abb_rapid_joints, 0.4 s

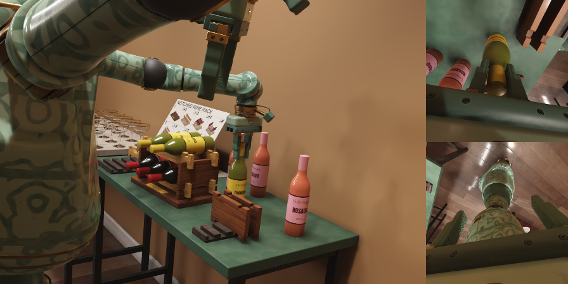R joints 138 71 -98 130 -94 127 -132, 277 -269 451, -9 12 -99, -48 -88 -7, 110. L joints 81 35 -75 53 111 -108 -19, 602 342 196, 0 0 -100, -94 -33 0, 28. Torso joints 376. Base. Camera 69 -852 495, 34 92 -20, 94 -33 9
T_ROB_R: MoveAbsJ [138.5,70.7,-97.6,129.9,-94.1,127.2,-132.0], vmax, fine, tool0;
T_ROB_R: g_MoveTo 110.0;
T_ROB_L: MoveAbsJ [81.2,35.0,-74.8,53.0,111.2,-107.8,-19.4], vmax, fine, tool0;
T_ROB_L: g_MoveTo 28.5;
Set_torso [376.3];
Set_base [0.0,0.0,0.0];

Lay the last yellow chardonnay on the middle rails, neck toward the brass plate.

T_ROB_R: MoveAbsJ [138.5,70.8,-97.5,130.0,-94.1,127.3,-132.1], vmax, fine, tool0;
T_ROB_L: MoveAbsJ [81.9,35.2,-74.8,53.6,112.0,-108.9,-18.6], vmax, fine, tool0;
T_ROB_L: g_MoveTo 18.4;
Set_base [0.1,0.1,0.0];
